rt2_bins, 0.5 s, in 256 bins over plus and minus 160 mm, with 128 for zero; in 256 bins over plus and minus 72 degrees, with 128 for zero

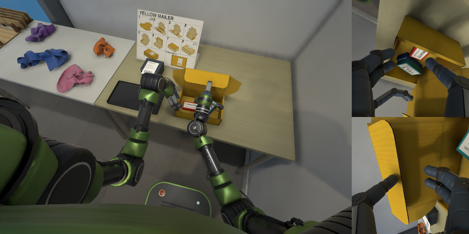R 630 -21 182, 95 -7 -32, -32 0 -95, 44, tips 0 -30 144, 12 31 146, -12 31 146. L 566 119 114, 4 -49 -87, 94 31 -13, 50, tips 0 34 146, 12 -33 146, -12 -33 147. Base. Camera 98 16 806, 47 12 -87, 24 -97 0

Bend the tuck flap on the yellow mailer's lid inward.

0 94 77 120 161 159 141 169 128 116 132 128 133 130 128 133 130 163 173 141 114 117 128 174 128 126 129 128 131 128 128 131 128 128 128 128
